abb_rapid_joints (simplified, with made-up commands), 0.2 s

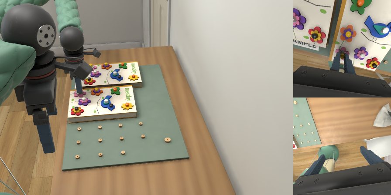R joints 148 79 -111 120 -61 115 -134, 494 -474 343, 0 0 -100, 0 -100 0, 110. L joints 110 46 -103 134 100 -81 86, 529 112 65, 0 0 -100, 0 -100 0, 13. Torso joints 446. Camera 595 -1037 775, 14 82 -56, 98 -18 -1
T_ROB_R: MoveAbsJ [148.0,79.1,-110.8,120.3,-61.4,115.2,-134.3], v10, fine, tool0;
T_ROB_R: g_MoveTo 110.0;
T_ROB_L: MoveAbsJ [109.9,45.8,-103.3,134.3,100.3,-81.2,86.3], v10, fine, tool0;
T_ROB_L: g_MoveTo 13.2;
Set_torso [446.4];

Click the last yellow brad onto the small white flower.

T_ROB_L: MoveAbsJ [109.6,45.8,-103.5,134.3,99.9,-81.0,86.3], v20, fine, tool0;
T_ROB_L: g_MoveTo 0.2;
